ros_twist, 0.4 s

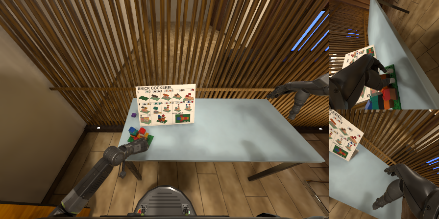R 394 -470 393, 0 0 -100, 100 0 0, 96, tips 15 -12 123, 21 106 124, 4 106 125, -13 107 122, -28 104 102. L 392 139 43, 62 9 -78, -17 99 -2, 10, tips 15 -29 124, 16 -64 125, 7 -44 67, -10 -41 60, -22 -40 54. Base. Head 0 46. Camera 77 -2 705, 69 0 -73, 0 -100 0

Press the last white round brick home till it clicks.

right_twist: {linear: {x: 0.000, y: 0.000, z: 0.000}, angular: {x: 0.00, y: 0.00, z: 0.00}}
right_gripper: {position: 0.096}
right_thumb: {thumb_x: 0.000, thumb_y: 0.000, thumb_z: 0.000}
right_index: {index_x: 0.000, index_y: 0.000, index_z: 0.000}
right_middle: {middle_x: 0.000, middle_y: 0.000, middle_z: 0.000}
right_ring: {ring_x: 0.000, ring_y: 0.000, ring_z: 0.000}
right_little: {little_x: 0.000, little_y: 0.000, little_z: 0.000}
left_twist: {linear: {x: -0.005, y: 0.008, z: -0.019}, angular: {x: 0.00, y: 0.00, z: 0.00}}
left_gripper: {position: 0.010}
left_thumb: {thumb_x: 0.000, thumb_y: 0.000, thumb_z: 0.000}
left_index: {index_x: 0.000, index_y: 0.000, index_z: 0.000}
left_middle: {middle_x: -0.002, middle_y: 0.001, middle_z: 0.010}
left_ring: {ring_x: 0.000, ring_y: 0.000, ring_z: 0.007}
left_little: {little_x: 0.002, little_y: 0.001, little_z: 0.007}
cmd_vel: {linear: {x: 0.000, y: 0.000}, angular: {z: 0.000}}
head: {pan: 0.00, tilt: 0.00}
